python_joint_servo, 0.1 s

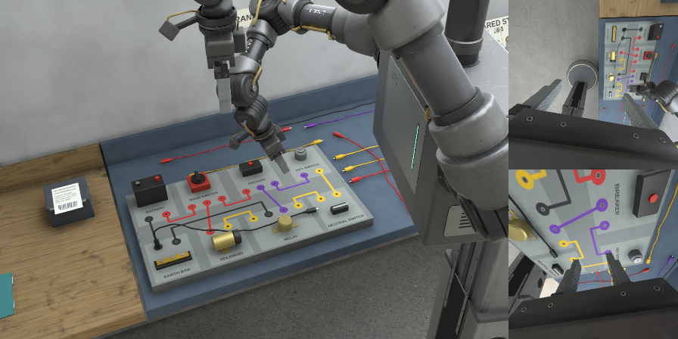R joints 83 56 -119 113 -75 -2 131, 309 -419 133, -36 -8 -93, 26 -97 -1, 47. L joints 153 -16 -129 81 -30 67 -157, 450 -81 590, 0 0 -100, 0 -100 0, 110. Torso joints 933. Base. Camera 454 837 1135, -4 -78 -63, -99 10 -5
right.servo_j([1.440, 0.977, -2.072, 1.973, -1.310, -0.042, 2.290])
right.gripper.move(0.047)
left.servo_j([2.671, -0.278, -2.258, 1.411, -0.530, 1.174, -2.737])
left.gripper.move(0.110)
torso.move(0.933)
base.move(0.000, 0.000, 0.000)

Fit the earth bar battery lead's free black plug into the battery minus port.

right.servo_j([1.347, 0.890, -2.040, 1.959, -1.269, 0.025, 2.439])
right.gripper.move(0.028)
left.servo_j([2.670, -0.278, -2.259, 1.410, -0.530, 1.174, -2.738])
